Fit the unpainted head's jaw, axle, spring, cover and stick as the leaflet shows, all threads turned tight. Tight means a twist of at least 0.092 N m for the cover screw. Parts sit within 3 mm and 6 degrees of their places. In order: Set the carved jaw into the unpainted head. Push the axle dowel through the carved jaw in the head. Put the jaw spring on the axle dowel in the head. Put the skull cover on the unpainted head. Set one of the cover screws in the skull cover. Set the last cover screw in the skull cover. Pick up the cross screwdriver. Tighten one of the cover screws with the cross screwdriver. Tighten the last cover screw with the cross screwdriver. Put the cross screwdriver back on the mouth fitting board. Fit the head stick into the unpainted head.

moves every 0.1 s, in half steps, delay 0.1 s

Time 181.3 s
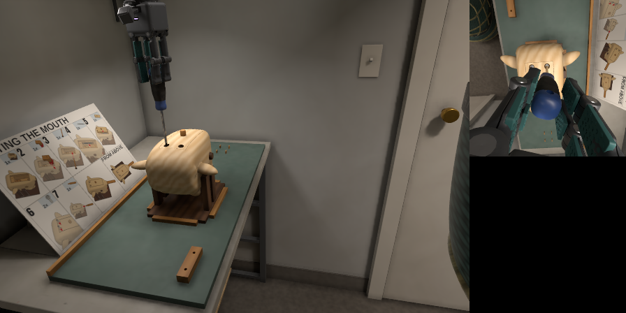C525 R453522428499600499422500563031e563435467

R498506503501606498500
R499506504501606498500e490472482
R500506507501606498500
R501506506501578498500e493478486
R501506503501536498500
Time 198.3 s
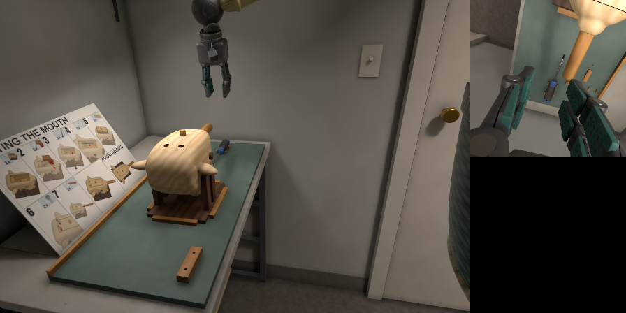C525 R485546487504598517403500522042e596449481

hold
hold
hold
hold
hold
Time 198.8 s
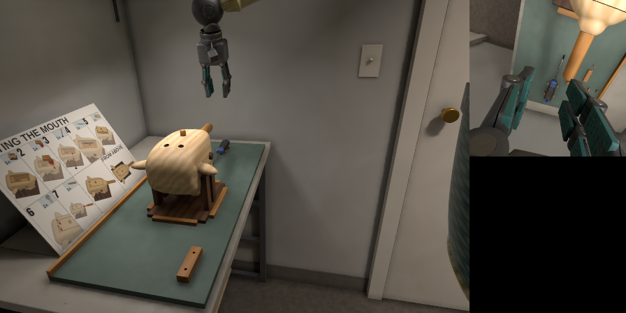C525 R485546487504598517403500522042e596449481

hold
hold
hold
hold
hold
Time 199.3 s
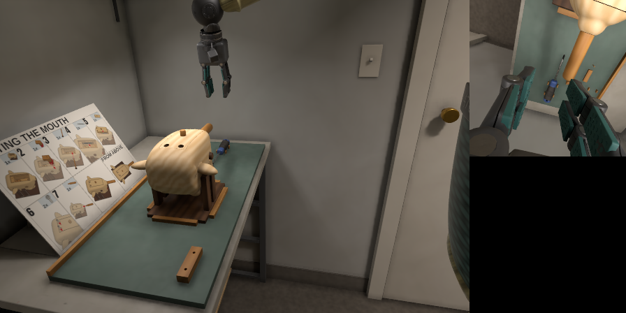C525 R485546487504598517403500522042e596449481

done
